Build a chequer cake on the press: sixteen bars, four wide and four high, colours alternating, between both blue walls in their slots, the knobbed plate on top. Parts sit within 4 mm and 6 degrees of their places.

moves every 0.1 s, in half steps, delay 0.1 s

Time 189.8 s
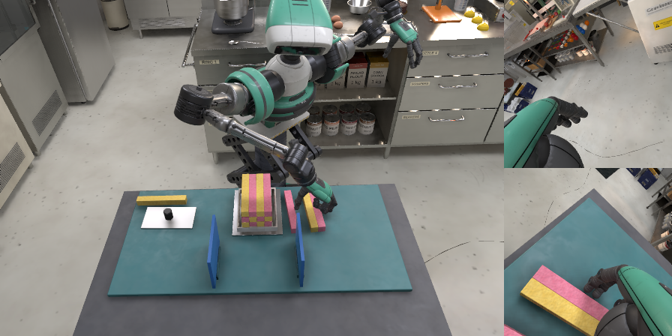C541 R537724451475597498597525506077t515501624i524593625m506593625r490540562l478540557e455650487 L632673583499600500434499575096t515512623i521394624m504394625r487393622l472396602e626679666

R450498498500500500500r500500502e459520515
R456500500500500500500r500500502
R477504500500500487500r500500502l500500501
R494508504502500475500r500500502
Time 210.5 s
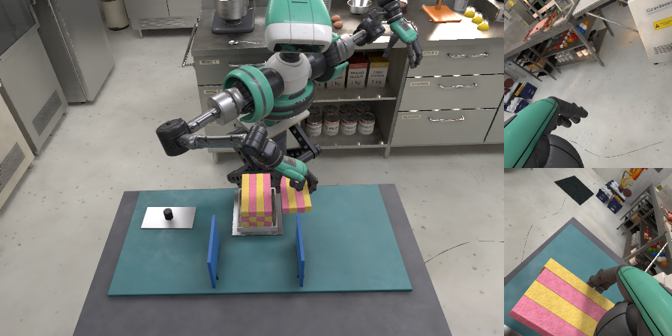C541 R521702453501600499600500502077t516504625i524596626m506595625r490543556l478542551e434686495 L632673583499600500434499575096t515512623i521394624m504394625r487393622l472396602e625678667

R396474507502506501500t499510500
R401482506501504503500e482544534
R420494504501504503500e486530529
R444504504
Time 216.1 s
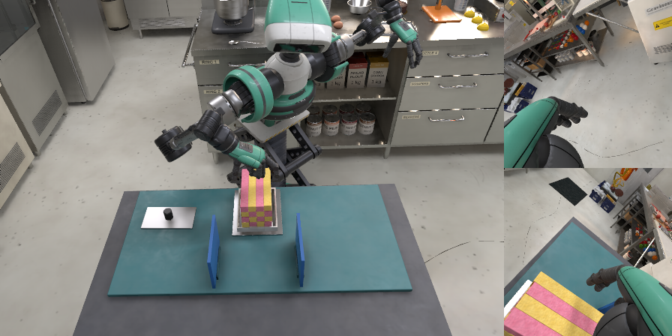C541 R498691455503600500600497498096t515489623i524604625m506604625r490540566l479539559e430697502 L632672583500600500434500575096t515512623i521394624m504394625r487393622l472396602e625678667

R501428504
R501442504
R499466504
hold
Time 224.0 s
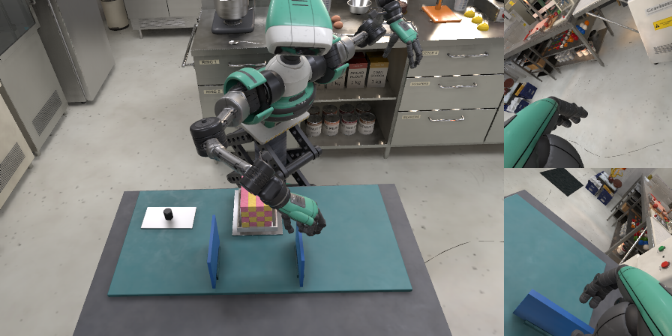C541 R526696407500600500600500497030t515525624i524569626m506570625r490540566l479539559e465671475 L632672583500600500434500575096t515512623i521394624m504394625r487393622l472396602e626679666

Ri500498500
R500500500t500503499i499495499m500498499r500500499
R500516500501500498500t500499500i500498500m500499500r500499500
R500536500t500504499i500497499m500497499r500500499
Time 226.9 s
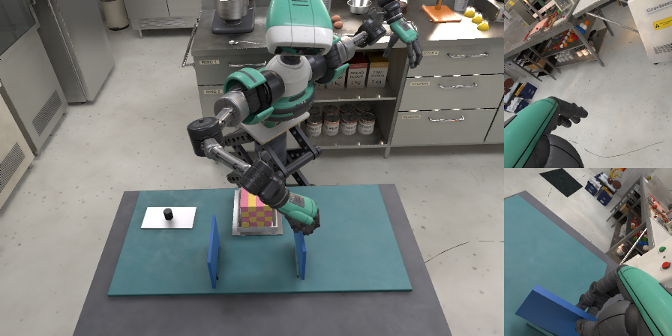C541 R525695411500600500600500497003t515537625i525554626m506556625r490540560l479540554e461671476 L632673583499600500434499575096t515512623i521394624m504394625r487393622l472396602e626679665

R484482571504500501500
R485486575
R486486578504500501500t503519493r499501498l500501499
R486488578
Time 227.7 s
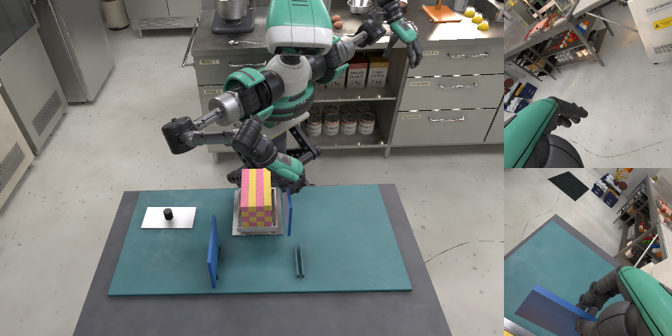C541 R519690443498600503600502497003t515537625i525554626m506556625r490542556l478541551e440678489 L632672583499600500434499575096t515512623i521394624m504394625r487393622l472396602e626679665

R489504564
R491512550504500501500
R495510528
hold
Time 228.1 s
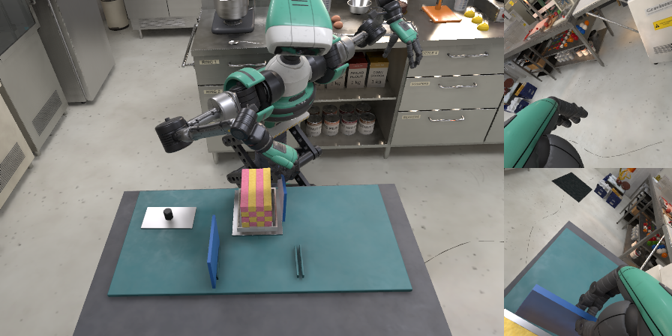C541 R517692454497600505600503497003t515537625i525554626m506556625r490542556l478542551e436681493 L632672583499600500434499575096t515512623i521394624m504394625r487393622l472396602e626679665

R499500502
hold
hold
R485504499504504499500t504519493i496489496m500493497
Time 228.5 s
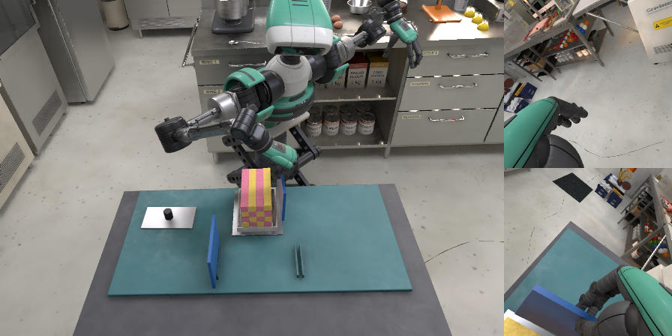C541 R517692454497600505600503497003t515537625i525554626m506556625r490542556l478542551e435681494 L632672583500600500434499575096t515512623i521394624m504394625r487393622l472396602e626679665

R470510500508510496500
R468512500505510498500
R479508499
R492506499
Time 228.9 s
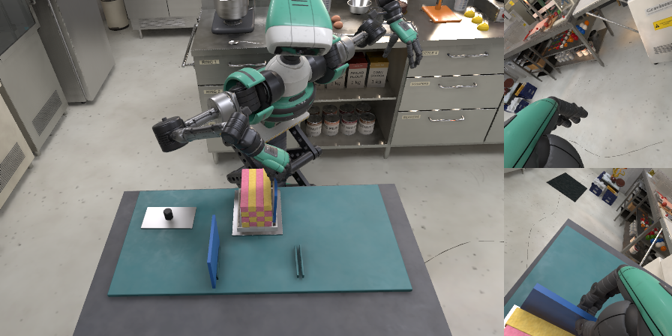C541 R511695454499600509600501492003t515537625i523554626m507555625r490542556l478542551e432683498 L631672583500600500434500575096t515512623i521394624m504394625r487393622l472396602e626679665

R499506502
R500508500
R500508500
R499504496
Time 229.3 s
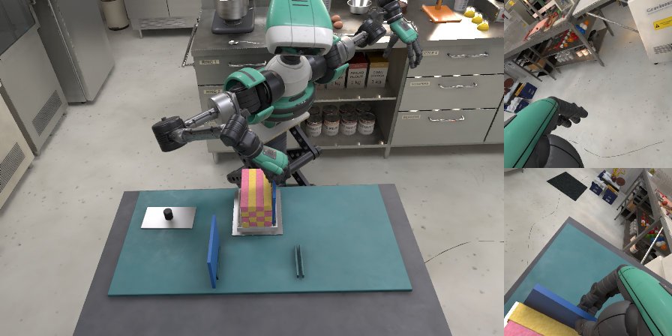C541 R511697454499600509600502492003t515537625i523554626m507555625r490542556l478542551e431684498 L632672583499600500434499575096t515512623i521394624m504394625r487393622l472396602e626679665

R499500491
R499502496498500499500
R501504504494500500500
R499506508492500499500e493512508
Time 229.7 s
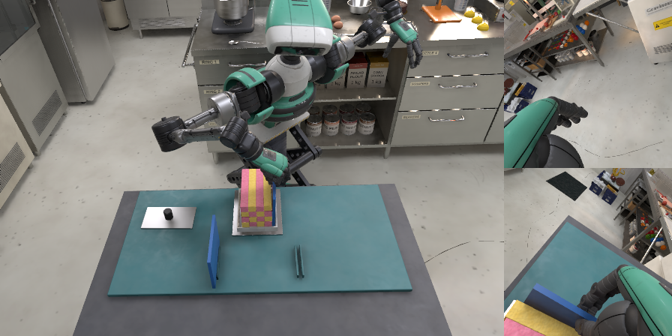C541 R511697454499600507600501492003t515537625i523554626m507555625r490542556l478542551e431684499 L632672583499600500434500575096t515512623i521394624m504394625r487393622l472396602e626679665

R499506508494500500500e493512508
R500506506e494508506
R499508502499500497500e494504506
R497508501e495504509
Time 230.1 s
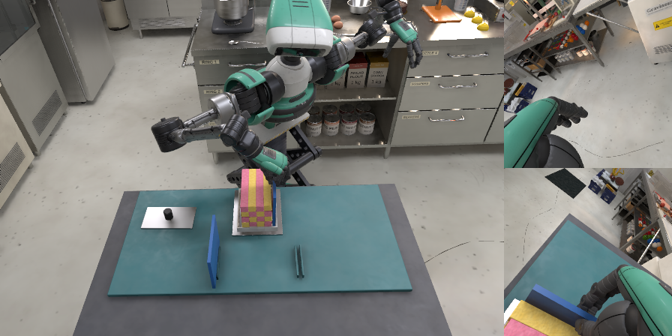C541 R511698455500600504600500492003t516537625i523554626m507556625r490542556l478542551e430686500 L632672583500600500434500575096t515512623i521394624m504394625r487393622l472396602e627679665

Re496502507
R499506497
hold
hold
R497494497
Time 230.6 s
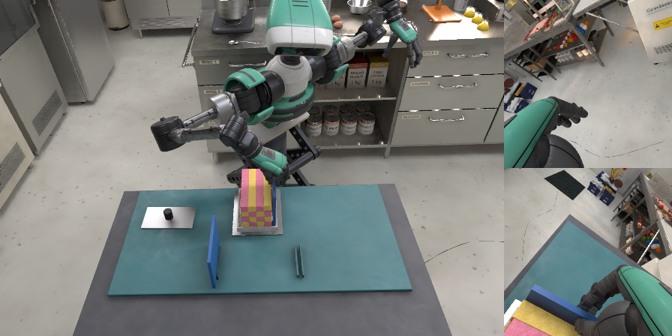C541 R511699456501600503600500492003t516537625i523554626m507555625r490542556l478542551e429686501 L632672583499600500434500575096t515512623i521394624m504394625r487393622l472396602e627679665

R497484497t502518493
R501474498
R502470501
R499480502
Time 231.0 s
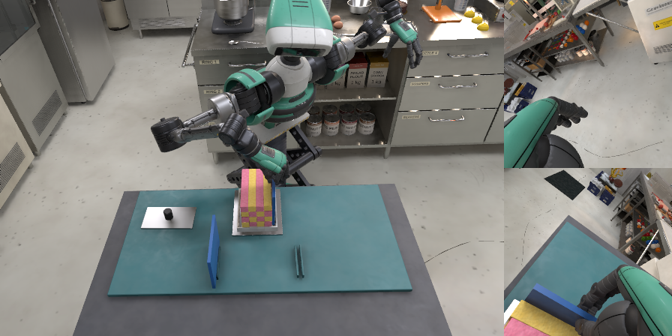C541 R511695455501600504600500492003t515537625i523554626m507556625r490542556l478542551e430685499 L632672583500600500434499575096t515512623i521394624m504394625r487393622l472396602e627679665

R499492502
R500498500
hold
R500498500502500501500
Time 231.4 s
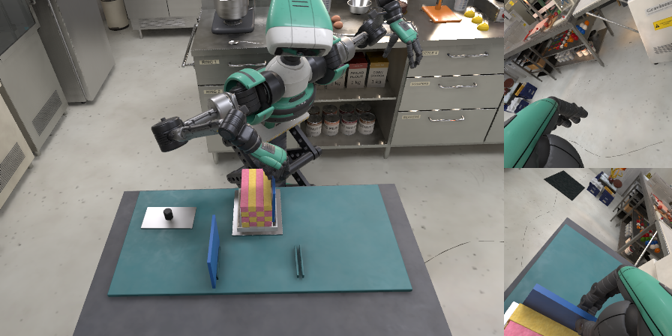C541 R511694455500600504600500492003t515537624i523554626m507556625r490542556l478542551e430685499 L632672583500600500434500575096t515512623i521394624m504394625r487393622l472396602e627679665

R501504496506500500500
R500510494511498499500
R499512496508498501500
R501510498
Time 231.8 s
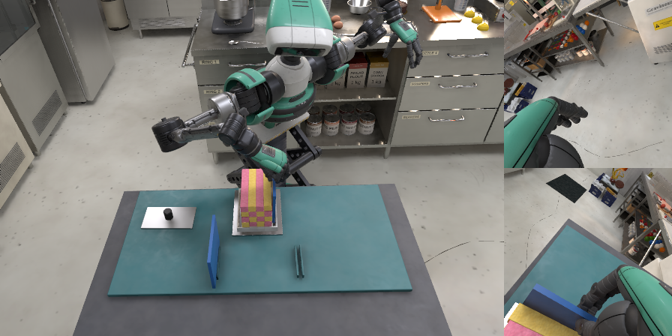C541 R511695454500600509600500493003t515537624i523554626m507556625r490542556l478542551e431684498 L632672583500600500434499575096t515512623i521394624m504394625r487393622l472396602e627679665

R500508500
R500508500
R499504496
R501502492
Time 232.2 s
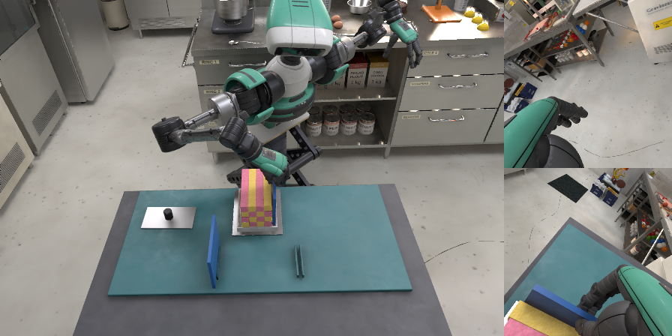C541 R511697454500600509600501493003t515537624i523554626m507556625r490542556l478542551e431684498 L632672583500600500434500575096t515512623i521394624m504394625r487393622l472396602e627679665

R501502498496500499500
R500504506494500500500
R499504508494500500500
R499504508494500500500
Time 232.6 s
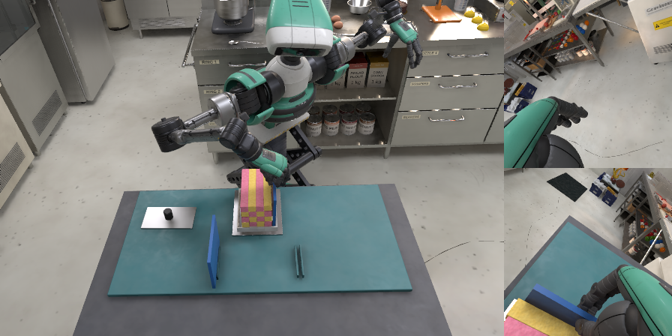C541 R511698454500600506600500493003t515537624i523554626m507556625r490542556l478542551e430685499 L632672583500600500434500575096t515512623i521394624m504394625r487393622l472396602e627679665

R498506506
R497506503499500497500
R497506501
hold
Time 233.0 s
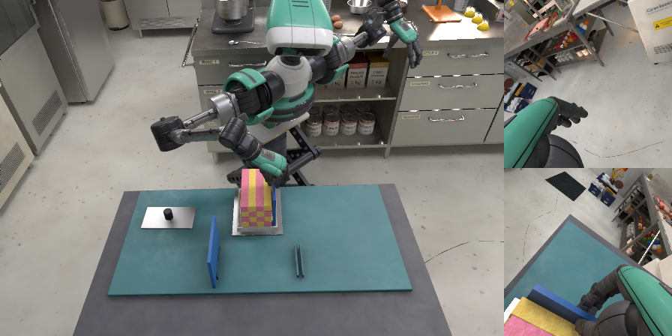C541 R511700455501600504600499493003t515537624i523554626m507556625r490542556l478542551e429686501 L632672583499600500434499575096t515512623i521394624m504394625r487393622l472396602e627679665

hold
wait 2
R499502502t501509498i499494498m499496499
Rt499500500i500499500m500499500
Rt500499500i500501500m500501500
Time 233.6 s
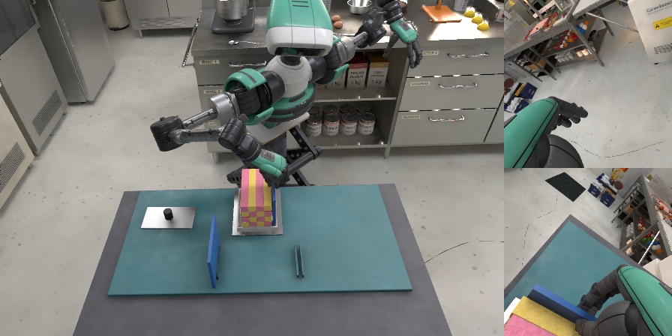C541 R511700455501600504600499493004t515537625i523555626m507556626r490542556l478542551e429686501 L632672583500600500434500575096t515512623i521394624m504394625r487393622l472396602e627679665

Rt500499500i500502500m500502500
R500492500t500498499i499502499m500503499
R500482500t500497500i499503500
R500472500t500493500i500509500m500507500r500500503l500499501
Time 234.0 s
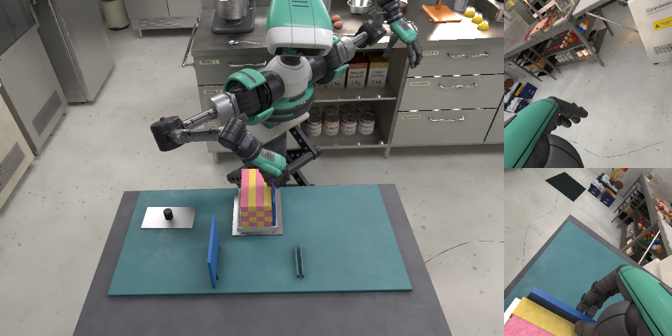C541 R511699455501600504600499493008t515534625i523557626m507558625r490542556l478542551e429686501 L632672583500600500434499575096t515512623i521394624m504394625r487393622l472396602e627679665

R500470500t500495500i501508500m500506500r500499504l501498505
R500480500i501505499r500498507l500499504
Rl500499503
Rr500500504l500500502
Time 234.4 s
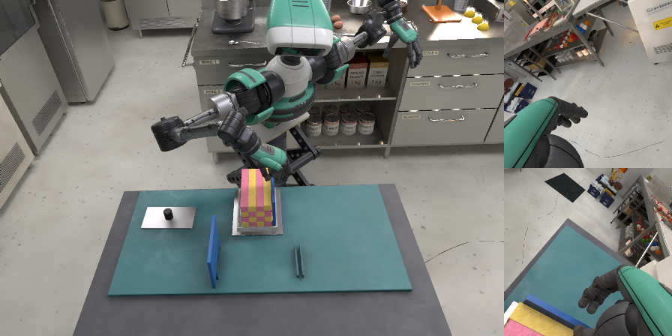C541 R511694455501600504600499493020t515529625i523564625m507564625r490541561l478540555e430685500 L632672583499600500434500575096t515512623i521394624m504394625r487393622l472396602e627679665

Rr500500502
Rr500500502l500500502
R497500497t500498500i500502500m500502500
R483498481r500500502l500500502
R467498466500498500500
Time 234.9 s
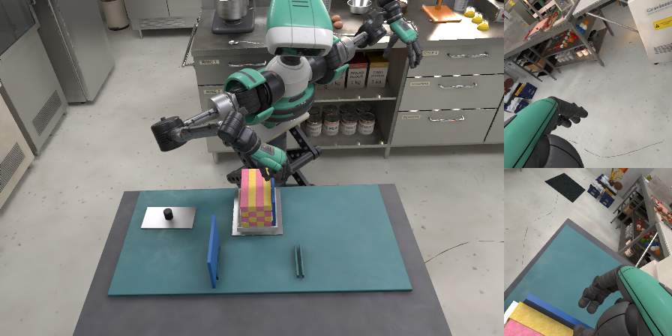C541 R511694455501600504600499493021t515529624i523565625m507565625r490541565l478540557e430685500 L632672583499600500434500575096t515512623i521394624m504394625r487393622l472396602e627679665

R452496448
R440496435497498501500l501500501
R434496427497498501500
R432496426497498501500
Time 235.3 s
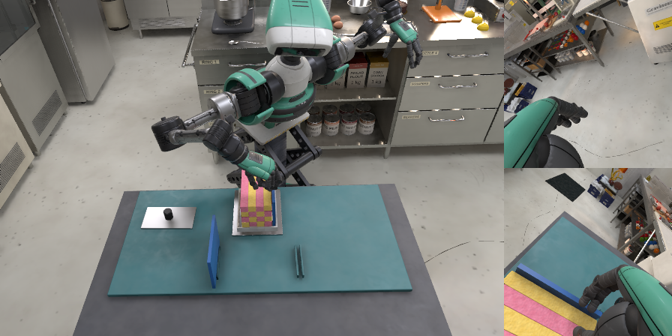C541 R499694442501600503600499494024t515527624i523566625m507567625r490541566l478540559e431683498 L632672583500600500434500575096t515512623i521394624m504394625r487393622l472396602e627679665

R432496426l500499501
R432496426497498501500
R433496424
R435498425497498503500e538474462
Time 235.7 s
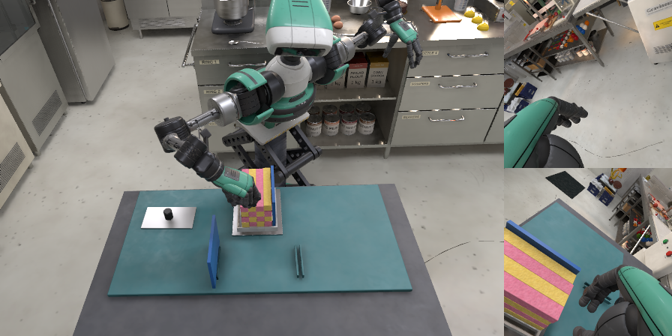C541 R484693426501600502600499496024t515527624i523566625m507567625r490541566l479539560e437680492 L632672583500600500434500575096t515512623i521394624m504394625r487393622l472396602e627679665

R436500427497498503500e546468459
R441502433497498501500e552464461 Le496498505
R454514450497498501500
R471518467
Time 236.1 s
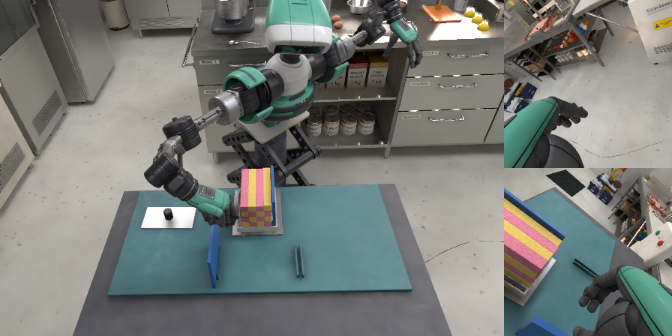C541 R472693412501600502600499497024t515527624i523566625m507567625r490541566l478539560e445675485 L632672583499600500434500575096t515512623i521394624m504394625r487393622l472396602e626678666

R487512483
R496502494
hold
hold
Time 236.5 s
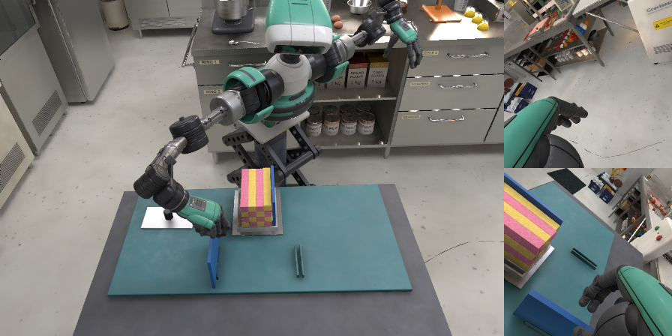C541 R468696408501600501600499498024t515527624i523566625m507567625r490541566l478539560e450673482 L632673583499600500434499575096t515512623i521394624m504394625r487393622l472396602e626678666

hold
hold
R500500500
R501500498
hold
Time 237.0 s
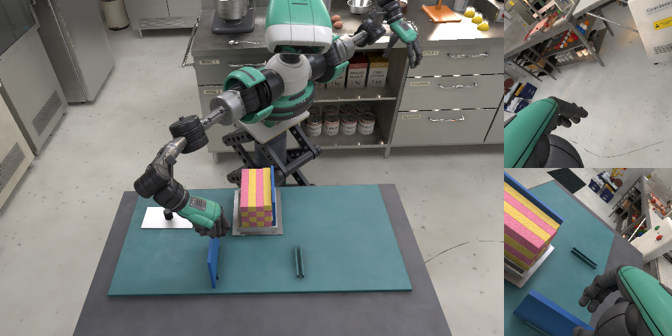C541 R468696408500600500600500498024t515527624i523566625m507567625r490541566l478539560e450673482 L632672583500600500434500575096t515512623i521394624m504394625r487393622l472396602e626678666

hold
R500502500
R500518500
R500534500499500497500
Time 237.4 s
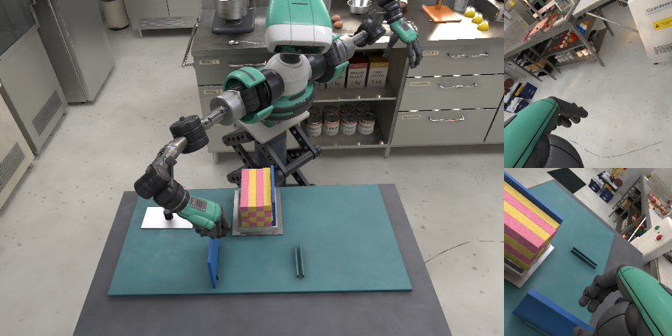C541 R468698408500600500600500498024t515527624i523566625m507567625r490541566l478539560e449674482 L632672583499600500434500575096t515512623i521394624m504394625r487393622l472396602e626678666

R498532499
R498522499
R500510500
hold
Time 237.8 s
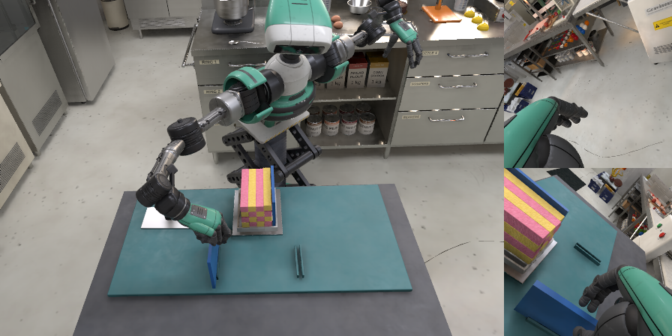C541 R468703407501600500600499498024t515527624i523566625m507567625r490541566l478539560e447676483 L632672583500600500434500575096t515512623i521394624m504394625r487393622l472396602e626678666

hold
hold
R500502500t500505500i500496500m499495500
hold
Rt500505500i500496500
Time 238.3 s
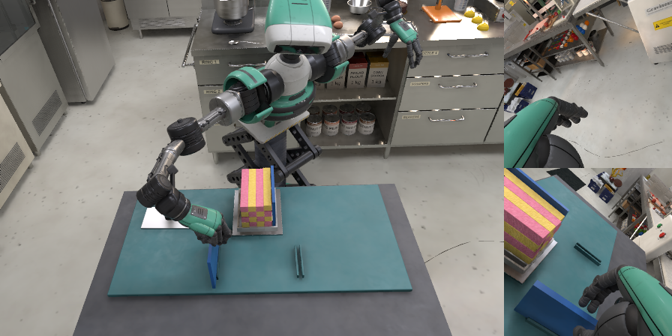C541 R468703407501600500600499498018t515530624i523564625m506563625r490541566l478539560e447676484 L632672583500600500434500575096t515512623i521394624m504394625r487393622l472396602e626678666

Rt500505500i500496500m500495500
Rt500504500i500496500m500495500
Rt500504500i500495500
Rt500505500i500495500m500495500
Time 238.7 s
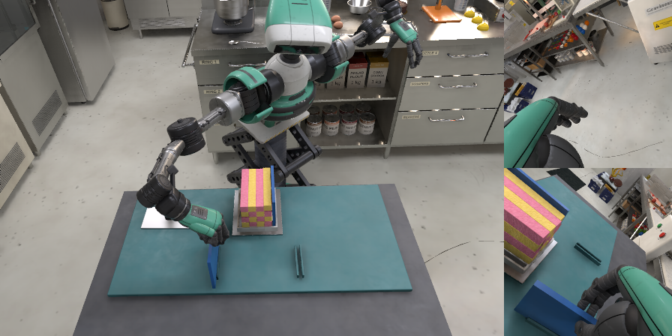C541 R468703407501600500600499498008t515535624i523559625m506558625r490541566l478539560e447676484 L632672583500600500434500575096t515512623i521394624m504394625r487393622l472396602e626678666

Rt500505500i500495500m500495500
Rt500500499i500495500m501500500
Rt501505498i500499499m500498499l500500499
R500494500t501512496i499497498m500496497r500500498l501501498
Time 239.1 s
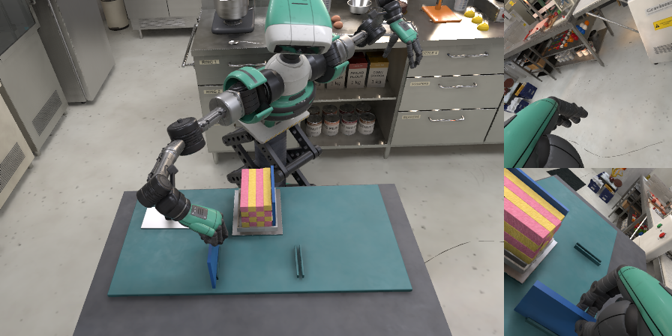C541 R468703407501600500600499498006t515535625i524555626m507556626r490541566l478539560e447676484 L632672583500600500434500575096t515512623i521394624m504394625r487393622l472396602e626678666

R499488502t502519494i499494497m499493496r500500497l501500497
R499478502t502518493i498492497m499492496l501501497
R501472503t502517494r500500497
R502468507r500500497l501500497
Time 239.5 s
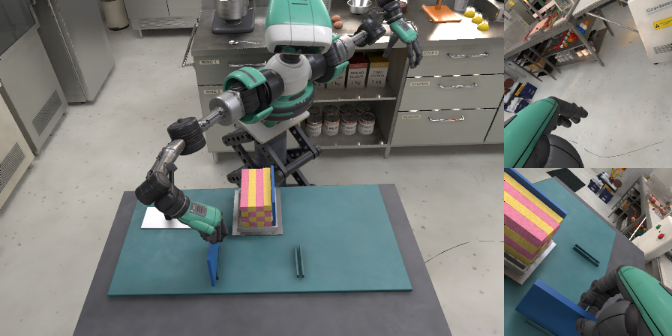C541 R468699408501600500600499498003t515538624i523557625m506556625r490541563l479540557e448675483 L632672583500600500434500575096t515512623i521394624m504394625r487393622l472396602e626678666

R502470518i499491497l500500498
R510474539r500500497l500500498
R515480560502500501500t501516494r500500497l500500498
R518484572
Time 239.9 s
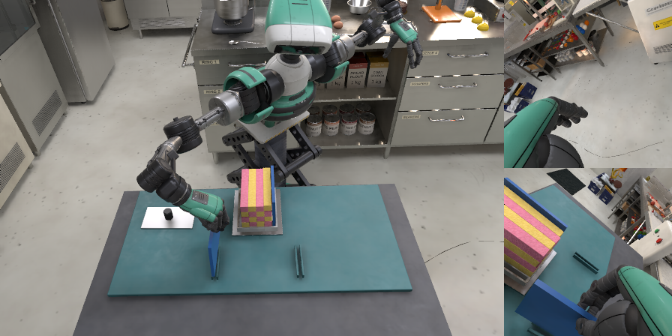C541 R470694415501600500600499498003t515538624i524556625m506556625r490540560l479540554e441677488 L632672583499600500434499575096t515512623i521394624m504394625r487393622l472396602e626678666

R520486577504500499500r500501497l500501498
R521488579505500498500
R522490577
R520490577505500498500e467522541
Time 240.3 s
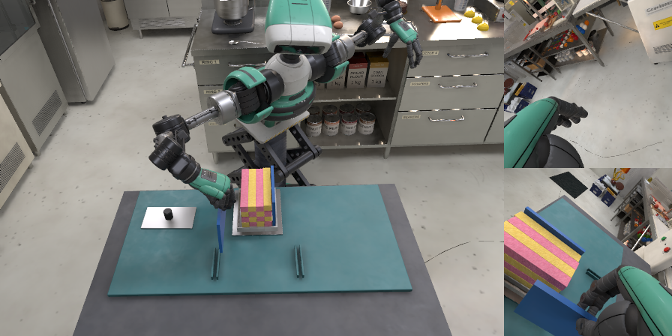C541 R475692432501600502600499498003t515538624i524556625m506556625r490541557l479541552e431682498 L632672583499600500434499575096t515512623i521394624m504394625r487393622l472396602e626678666

R519490579r499501499l500501499e472522537
R521492579e474522538
R521496575505500498500e477522536
R517506561
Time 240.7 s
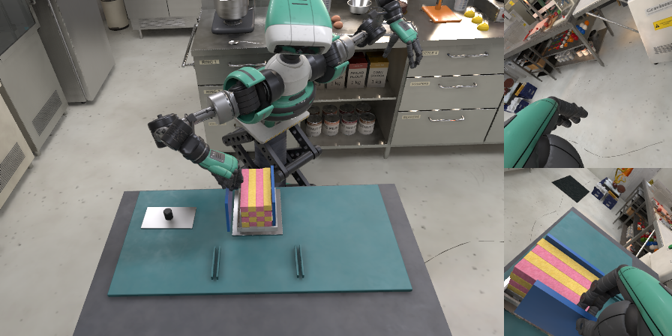C541 R479690448502600504600498498003t515538624i524556625m506556625r490542556l478542551e425687507 L632672583500600500434500575096t515512623i521394624m504394625r487393622l472396602e626678666

R512514544
R507510523503498499500
hold
hold
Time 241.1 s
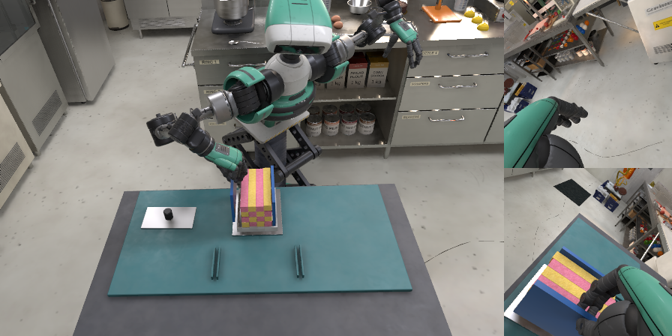C541 R481692454503600505600497498003t515538624i524556625m506556625r490542556l478542551e423688511 L632672583500600500434499575096t515512623i521394624m504394625r487393622l472396602e626678666

R507508498504500495500
R513516498506500489500
R515514499
R511508499
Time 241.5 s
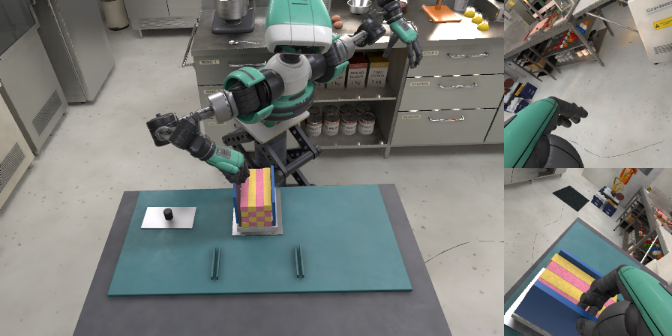C541 R483695454507599508600493498003t515538624i524556625m506556625r490542556l478542551e423689511 L632672583500600500434500575096t515512623i521394624m504394625r487393622l472396602e626678666

R506506500
R502508501
R500508500
R501508498i498491496r500501499
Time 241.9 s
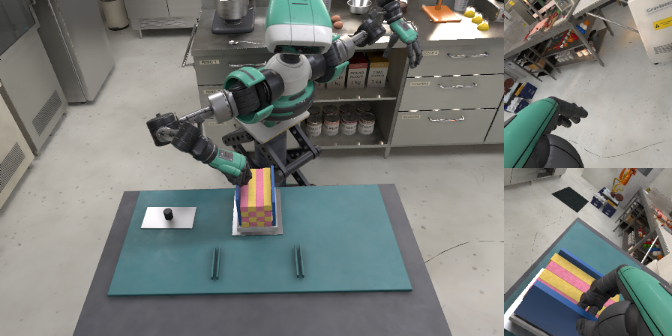C541 R484697454507599508600493498003t515538624i524556625m506556625r490542556l478542551e423689512 L632672583500600500434500575096t515512623i521394624m504394625r487393622l472396602e626678666

R499504496
R500500494498500499500
R501500498496500499500
R500504506492500499500
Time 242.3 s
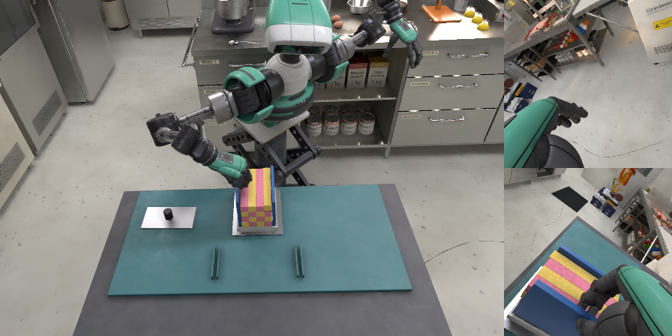C541 R485698453508599507600492498003t515538624i524556625m506556625r490543556l478542551e423689512 L632672583500600500434500575096t515512623i521394624m504394625r487393622l472396602e626678666

R499504508492502499500
R501504509494500500500
R502506507497500501500
R503506503
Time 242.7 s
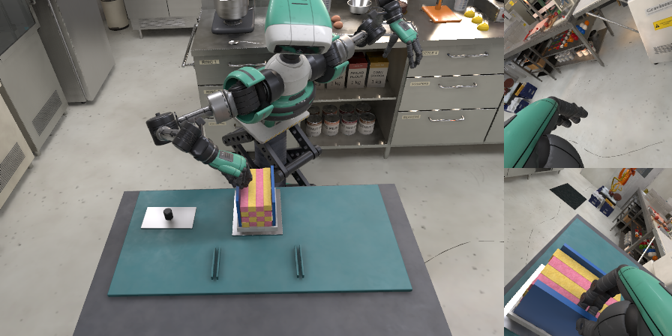C541 R485699455508600502600492498003t515538624i524556625m506556625r490543556l478542551e422690515 L632672583500600500434500575096t515512623i521394624m504394625r487393622l472396602e626678666

R502504501
R502502501
hold
R499500502499500502500
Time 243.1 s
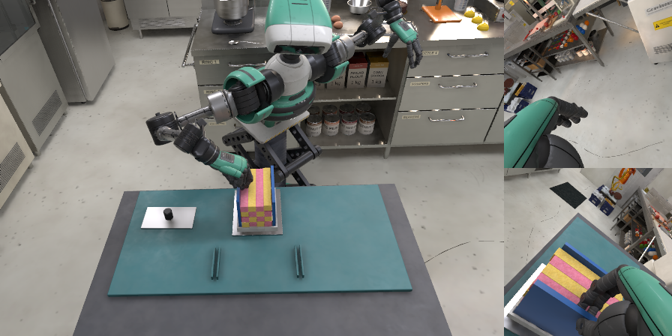C541 R485700455507600502600493498003t515538624i524556625m506556625r490543556l478542551e421690515 L632672583500600500434500575096t515512623i521394624m504394625r487393622l472396602e626678666

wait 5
R499498502
hold
hold
hold
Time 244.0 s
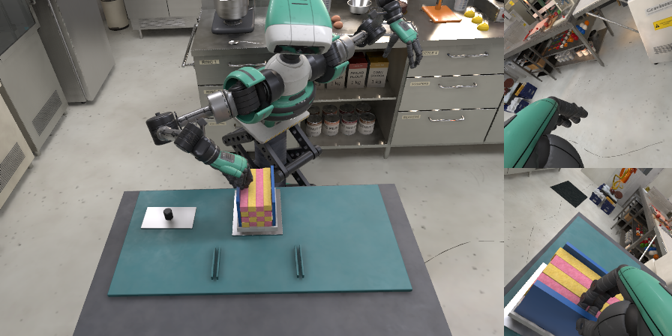C541 R485700455506600502600494498003t515538624i524556625m506556625r490543556l478542551e421690516 L632672583500600500434500575096t515512623i521394624m504394625r487393622l472396602e626678666

R500500500t501508497i499495498m500496498
R500502500t499500500i500499500m500499500
Rt500499500i500501500m500501500
Rt500499500i500502500m500502500
R500492500t500499500i500503500m500503500
R500482500t500498499i500503500m500504500
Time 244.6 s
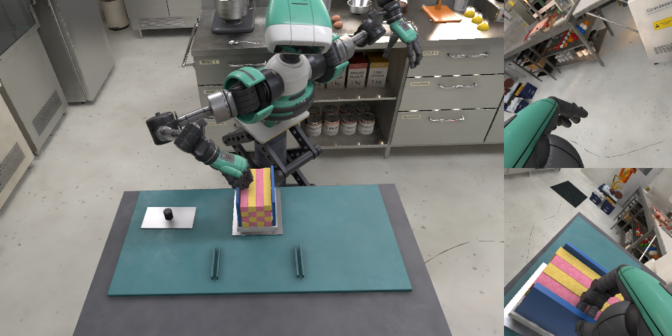C541 R485700455506600502600494498008t514535625i524558625m506558625r490543556l478542551e421690515 L632672583500600500434500575096t515512623i521394624m504394625r487393622l472396602e626678666

R500472500t500494500i500506500m500506500r500499504l500499503
R500470500
R499480502t501496500r500498507l501498506
hold
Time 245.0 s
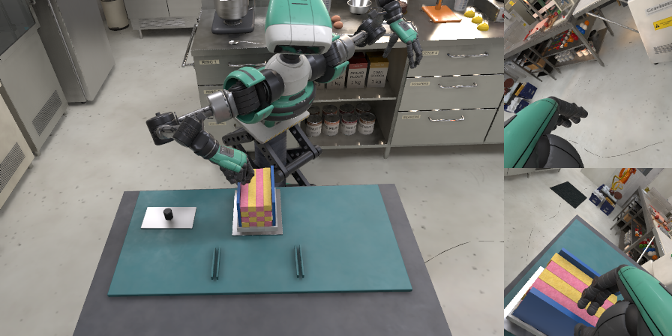C541 R485695455506600502600494498019t514530624i524563625m506564625r490541560l478540554e422689513 L632672583500600500434500575096t515512623i521394624m504394625r487393622l472396602e626678666

Rr500500504l500500503
Rr500500502l500500502
R498500499500498500500t500497500i500503500m500503500r500500502l500500502
R480502497500494500500t500493500i500507500m500507500e501504498
